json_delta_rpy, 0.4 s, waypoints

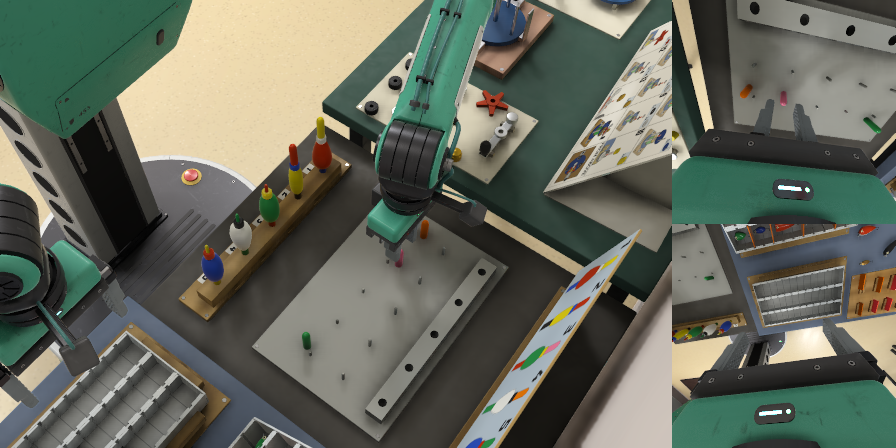R 452 -344 1063, 0 0 -100, 0 -100 0, 110. L 571 77 821, 0 0 -100, 0 -100 0, 29. Base. Camera 858 -423 1797, -33 41 -85, 79 61 -2

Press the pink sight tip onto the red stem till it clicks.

{"right": {"position": {"x": 0.2, "y": 0.1, "z": 0.0}, "rotation": {"roll": -0.1, "pitch": 0.0, "yaw": 0.0}}, "left": {"position": {"x": -0.7, "y": 0.4, "z": -10.7}, "rotation": {"roll": 0.1, "pitch": 0.0, "yaw": 0.1}}, "base": {"forward": -0.1, "left": 0.0, "turn_left": 0.0}}
